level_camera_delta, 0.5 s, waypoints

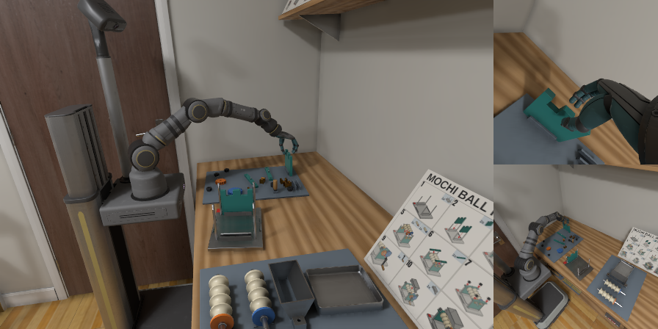R 178 456 1305, 10 99 1, 99 -11 8, 30, tips 13 18 105, 20 60 106, 6 61 105. Base. Camera 1391, -2 37 93, 100 5 0

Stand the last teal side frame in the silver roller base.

R500521500500500500499t500500500i500500500m500500500 B500500500
